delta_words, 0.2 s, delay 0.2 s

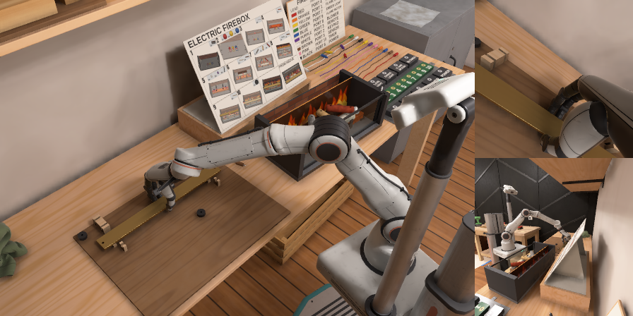R -254 1166 1034, 0 100 -1, -71 1 71, 42, tips 22 36 176, 33 100 178, 9 100 178, -14 57 91, -30 56 81. Base. Camera 1199, 0 68 73, 100 0 0

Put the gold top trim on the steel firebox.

R up 22 away 1 close 16t503534490i498482496m500482494r499500494l501502495 B500500500
